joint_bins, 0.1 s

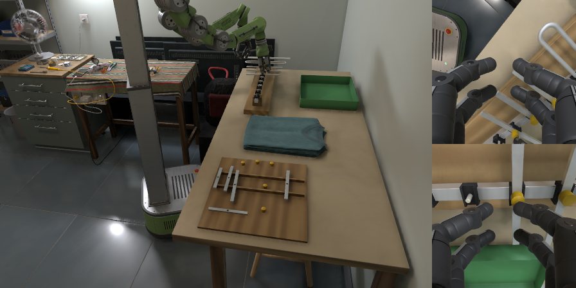R joints -33 36 8 54 135 111 109, 588 88 130, 18 -7 -98, 38 92 1, 21, tips 18 -19 146, 18 18 145, -18 19 147, -18 -19 146. L joints 10 -2 41 74 118 150 -57, 499 275 162, 0 0 -100, 96 27 0, 17, tips 18 17 146, 18 -16 146, -18 -16 147, -18 16 147. Torso joints 814. Base. Camera -3 -1671 827, 13 83 -54, 98 -19 -4

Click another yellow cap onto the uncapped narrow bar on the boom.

130 122 134 135 124 136 119 48 128 128 128 128 128 128 128 128 128 128 128 128 128 128 128 128 128 128 128 27 128 128 128 128 128 127 128 129 126 128 128 127 128 128 128 128
